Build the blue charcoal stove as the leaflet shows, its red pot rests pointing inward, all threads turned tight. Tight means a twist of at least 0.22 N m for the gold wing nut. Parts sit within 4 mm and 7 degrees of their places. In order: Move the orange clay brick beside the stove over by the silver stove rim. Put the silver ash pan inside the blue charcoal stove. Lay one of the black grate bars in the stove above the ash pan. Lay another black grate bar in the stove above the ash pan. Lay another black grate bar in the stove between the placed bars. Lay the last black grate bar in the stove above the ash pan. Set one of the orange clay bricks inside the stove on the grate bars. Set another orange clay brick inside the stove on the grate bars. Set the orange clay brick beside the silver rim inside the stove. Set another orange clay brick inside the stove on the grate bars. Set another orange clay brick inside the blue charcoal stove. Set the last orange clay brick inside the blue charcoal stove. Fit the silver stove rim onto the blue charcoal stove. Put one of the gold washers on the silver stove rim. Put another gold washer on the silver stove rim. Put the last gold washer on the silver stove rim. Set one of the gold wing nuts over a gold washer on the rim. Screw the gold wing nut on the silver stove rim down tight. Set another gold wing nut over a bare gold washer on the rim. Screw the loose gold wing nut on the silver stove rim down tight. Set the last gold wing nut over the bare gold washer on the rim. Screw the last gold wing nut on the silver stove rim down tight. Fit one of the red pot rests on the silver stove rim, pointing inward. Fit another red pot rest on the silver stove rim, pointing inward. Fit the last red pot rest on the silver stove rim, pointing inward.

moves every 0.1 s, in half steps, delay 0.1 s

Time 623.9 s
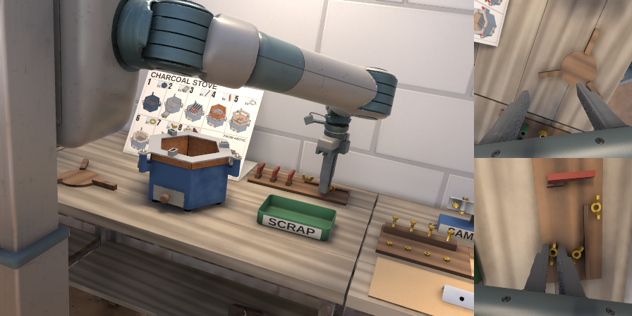C521 R579642578500600501555499583015e575550495 L398607587500600500514500401082e316516589

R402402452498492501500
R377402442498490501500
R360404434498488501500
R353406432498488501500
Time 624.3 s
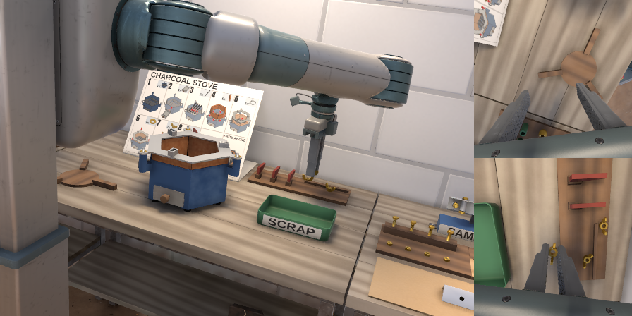C521 R562627570501600501551499586016e579542488 L398607587500600500514500401082e316516589

R348406429498486501500
R348406429499486502500
R348406429499486502500
R350408429499488502500e492464525
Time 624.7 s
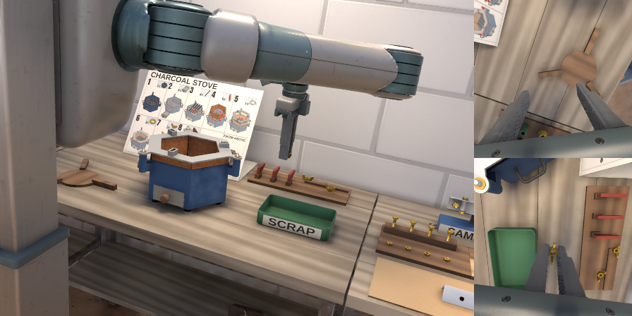C521 R539613560501600501545499589015e580537485 L398607587500600500514500401082e316516590

R355410431498488501500e486460541
R364414435498488501500
R388430445496490501500
R414446457496492501500
